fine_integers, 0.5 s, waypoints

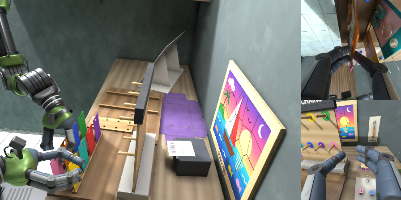R 481 -458 201, 100 -3 -9, -3 -100 0, 22, tips 0 -20 145, 12 19 147, -12 19 146. L 406 -319 101, 3 -52 -85, 96 -22 16, 0, tips 0 9 146, 12 -8 147, -12 -7 147. Base. Camera 565 -845 614, 16 85 -50, 99 -13 9
48135,-45844,20084,23025,-321,21062,2197,0,-2020,14542,1151,1878,14653,-1151,1896,14634,40650,-31871,10079,21112,16075,-4255,0,0,906,14566,1152,-760,14724,-1151,-722,14667,0,0,0

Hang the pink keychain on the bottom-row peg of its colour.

48143,-45848,20082,23022,-320,21064,2179,0,-1979,14555,1152,1905,14663,-1151,1923,14644,41971,-32661,20659,20805,16540,-4356,0,0,428,14290,1152,-280,14493,-1151,-367,14504,0,-1,-2
